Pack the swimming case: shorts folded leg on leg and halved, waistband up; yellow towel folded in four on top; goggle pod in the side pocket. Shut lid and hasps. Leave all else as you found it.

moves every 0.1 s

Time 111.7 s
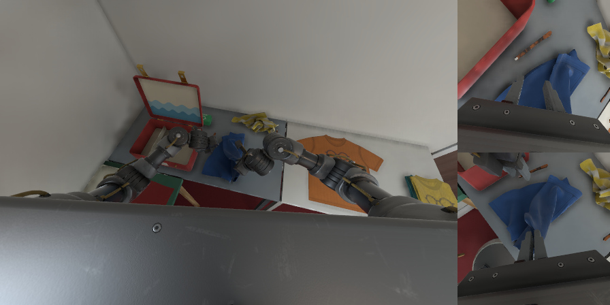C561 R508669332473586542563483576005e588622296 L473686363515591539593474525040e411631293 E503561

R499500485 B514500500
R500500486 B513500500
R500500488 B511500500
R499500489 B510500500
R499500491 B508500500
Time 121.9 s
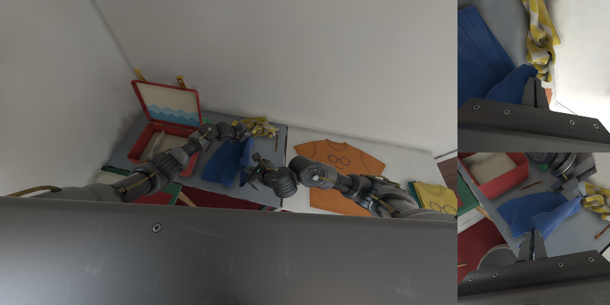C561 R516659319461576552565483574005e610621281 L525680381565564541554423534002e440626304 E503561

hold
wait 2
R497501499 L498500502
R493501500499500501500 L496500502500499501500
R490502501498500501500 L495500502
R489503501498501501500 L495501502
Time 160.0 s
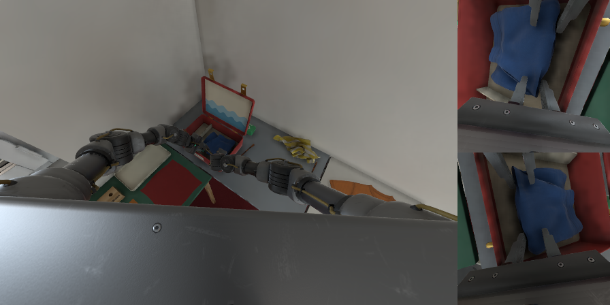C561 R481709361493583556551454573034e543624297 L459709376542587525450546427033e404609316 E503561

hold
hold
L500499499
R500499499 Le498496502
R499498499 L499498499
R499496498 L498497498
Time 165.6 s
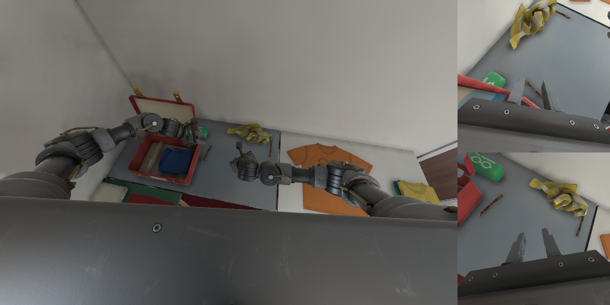C561 R511678344494577564587473541034e588623296 L463678371556579526523516404034e381602308 E503561

R499499499 L498500499 B503500465
B502500480
hold
R497500500 L498499499500499500500
R498500500 L498499499
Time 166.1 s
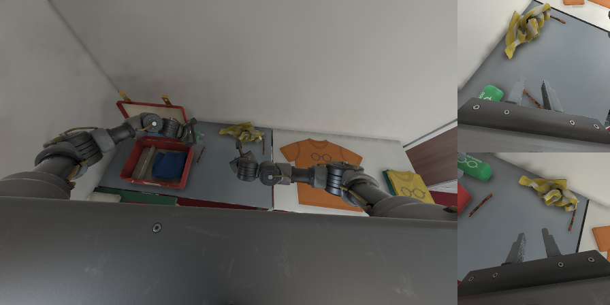C561 R510678344494577564587473541034e589623295 L462678371555579527523516404034e383602310 E503561

hold
hold
hold
R503500498500499501526 L502500500500496499516
R505499496500499502500 L502500500500492499500
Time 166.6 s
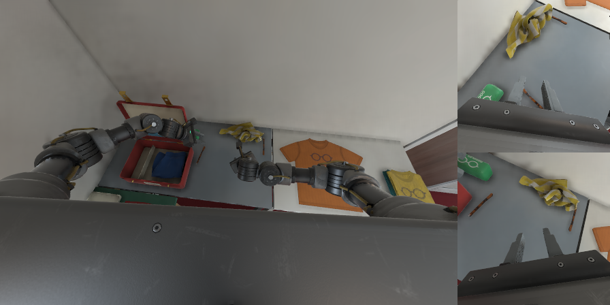C561 R511678343493577564587473542045e590623295 L462678371555578528527516405038e383602309 E503561

R508499494500498503500 L503501500500490499500
R509498494499498504500 L505501501500489498500
R511499494499497504500 L507502502499487498500
R512499493499497505500 L507502503499485498500
R512499493499497505500 L507502505500484498500
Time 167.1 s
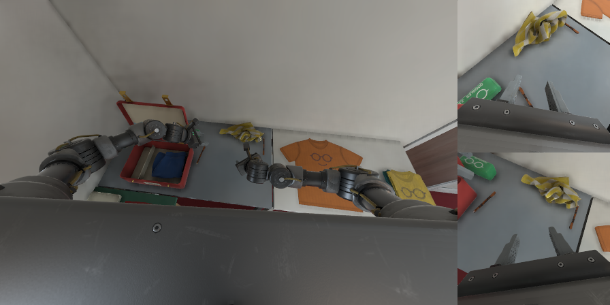C561 R516677340485577562587480546060e598622291 L465679372550577539547514413050e383607306 E503561

R512498493499497505500 L506502506500483497500
R513498493500497505500 L507503507500483497500
R514498492500497506500 L508504509500482497500
R515498494499496506500 L509505510500481497500
R516497495499496506500 L509505511499480497500
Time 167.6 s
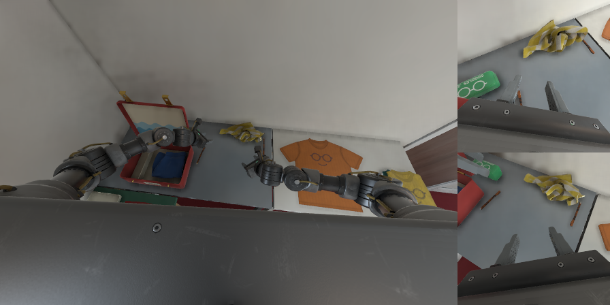C561 R523676337474575560585488551060e609620284 L469680376540575553572510431050e388614303 E503561

R516497496499497506500 L509504512499479497500
R516497496499498506500 L509504514500479497500e522512501
R516498497499502504500 L509506513500480497500
R516498498499506502500 L509505515500482497500
R515497498499508502500e508497493 L509506515500486497500
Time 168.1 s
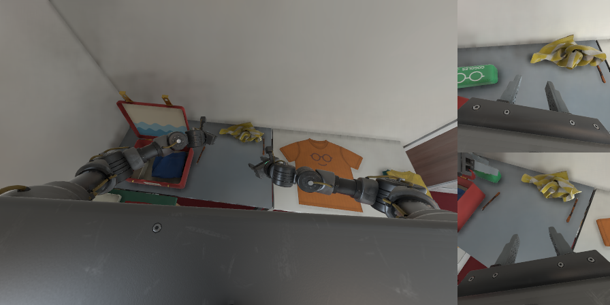C561 R530675336471574560587495548060e618617279 L473683383524574562591505459050e399620303 E503561

R515496499500508502500e507497494 L509506518500489497500
R515497499500508501500 L509507519500491497500
R514498498500508501500 L509506522500491497500
R513497498499508501500 L509507522501492497500
R513497499499507501500 L509507523501492497500
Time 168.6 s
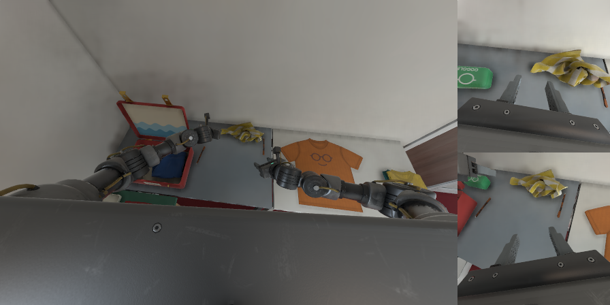C561 R537673335477574563593498536060e621616275 L478687393518573566596500473050e412622307 E503561

R512497499500506501500 L508507522500492498500
R511498499500506501500 L507506522500493498500
R510497499500506501500 L507506520500494498500
R510497500500506501500 L506506519501494498500
R508498499500505500500 L506505517500495498500
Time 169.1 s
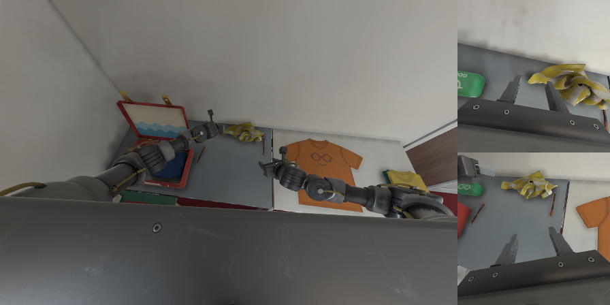C561 R543672334482574565596500526060e623615272 L481690403513572568599496484050e426621311 E503561

R507499499500504500500 L505504515500496498500
R504499499 L503502510500497499500
hold
hold
hold
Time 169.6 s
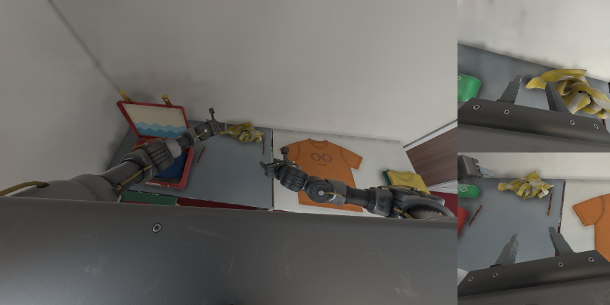C561 R544672334484574565597500524060e624616271 L482691407512572568599495488050e433619313 E503561

R499502500 L499502499
R500508500e501506502 L500509500e498507502
R500517500e501516502 L501518500e499516502
R501525500e501523501 L501525500e500524501
R500528500e499525499 L500528501e503525499
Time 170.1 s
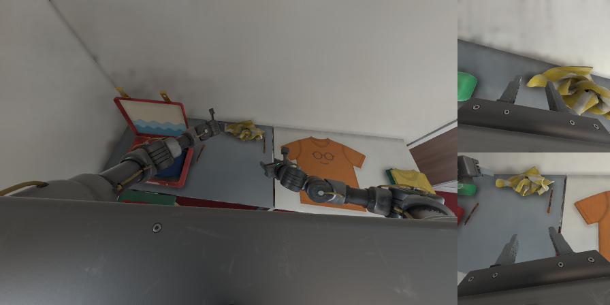C561 R544672334484574565597500524060e624614271 L482692407512572568599495488050e433618313 E503561

R500528500e499525499 L500527500e503524499
R499524500e500523499 L500523500e500523500
R500517500e502521501 L499517500e494523500
R500508500e502512501
Re502504500
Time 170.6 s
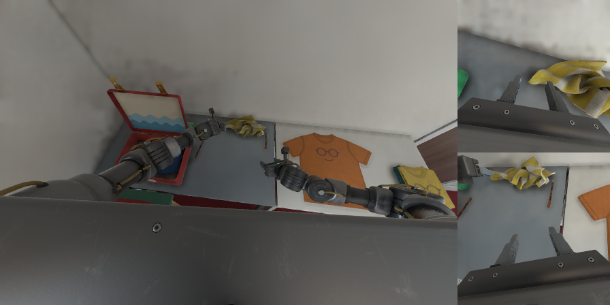C561 R544671334484574565597500524060e624615271 L482691407512572568599495488050e432619313 E503561

hold
hold
hold
hold
L501501503
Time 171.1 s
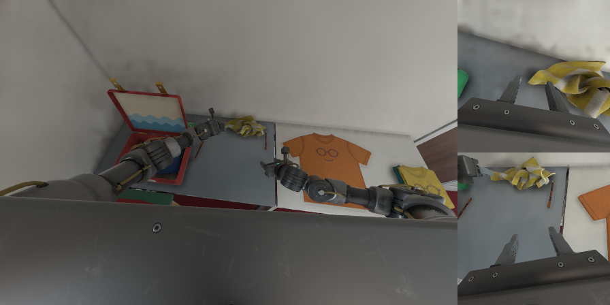C561 R544671334484574565597500524060e624615272 L482691407512572568599495488050e433619313 E503561

L502501505500500501500
L502500507501500501500
L502500507
L501501508500499501500
L502500507500499501500
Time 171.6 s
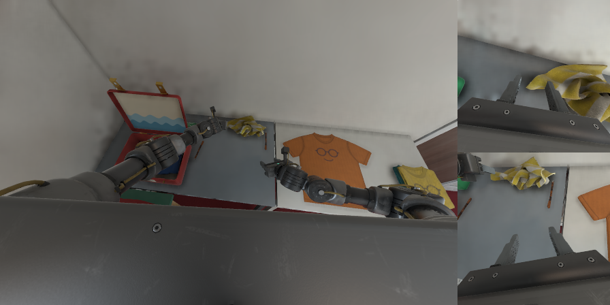C561 R544671334484574565597500524060e624615272 L483691411510572569599497488050e438617315 E503561

L501500505
L500500501500500501500
L500500500
hold
hold
R500502500 L500502500
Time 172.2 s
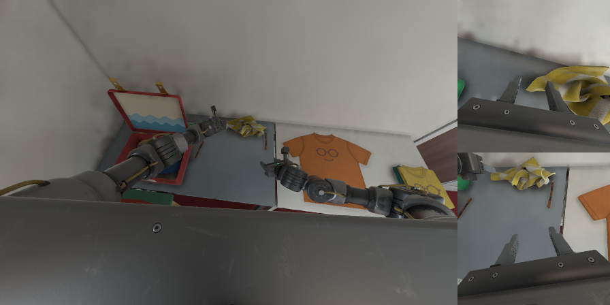C561 R544671334484574565597500524060e624615272 L483691411510572569599498488050e441615316 E503561

R500509500e501508500 L500509500e499509500
R500516500e501516500 L500516500e498517500
R500520500e501520500 L499520500e497522500
R500515500e501516500 L500516501e498517500
R500508500e500509500 L500509500
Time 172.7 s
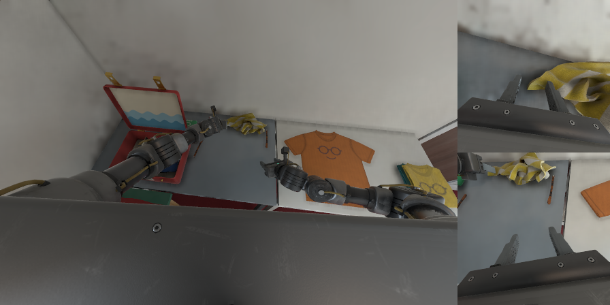C561 R544672334484574565597500524060e624615271 L483691411510572569599498489050e440615316 E503561

hold
hold
hold
hold
L500502500
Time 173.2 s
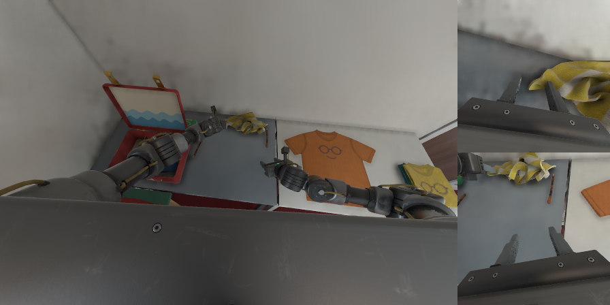C561 R544671334484574565597500524060e624615272 L483691411510572569599498489050e440615316 E503561

L499503500
L499504500
L499504500
L499505500
L499505500
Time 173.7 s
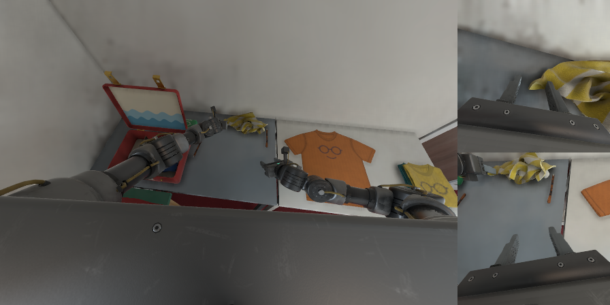C561 R544671334484574565597500524060e624615272 L483692412510572569599497488050e442615316 E503561

L499505500
hold
hold
L502505499499500501484
L505505499
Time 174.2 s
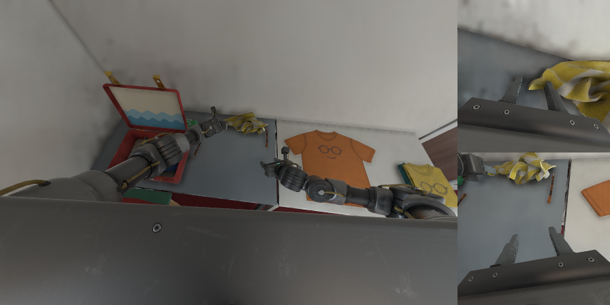C561 R544671335484574565597500524060e624615272 L484692412511571569599496488039e442615316 E503561

L505505499
hold
hold
hold
hold
hold
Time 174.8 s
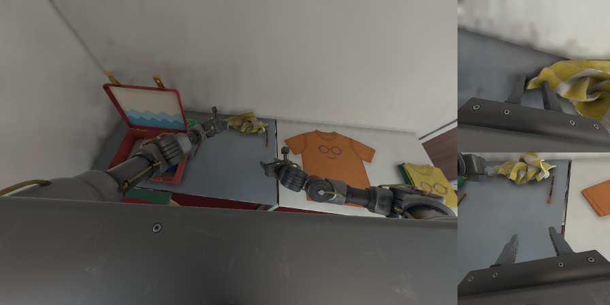C561 R544671335484574565597500524060e624615272 L485692412510572569599497488033e444615316 E503561

L503504499500500501490
L505504499500500501490
L505504499499500501490
hold
L499503499499500501492
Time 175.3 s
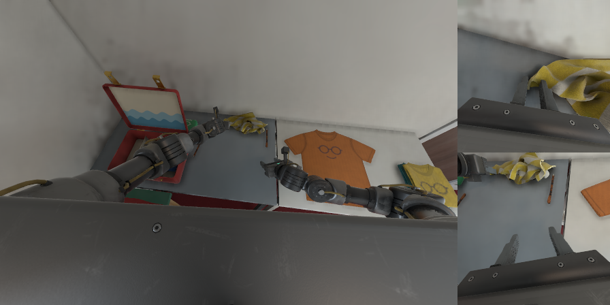C561 R544671335484574565597500524060e624615272 L487693411510572569599497488017e446614316 E503561

hold
hold
hold
hold
L502502500500500500492
L505501500500500500492
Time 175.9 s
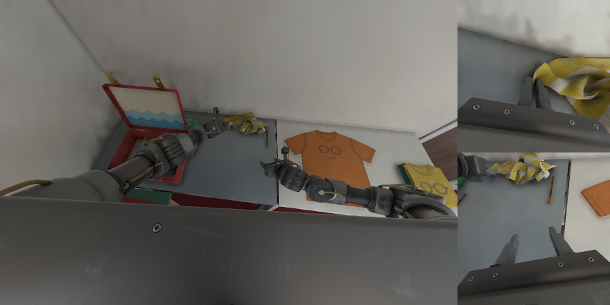C561 R544671334484574565597500524060e624615272 L487693411510572569599498488006e446615316 E503561

L505501500500500500495
hold
hold
hold
hold
R499498500 L501498500e502496501
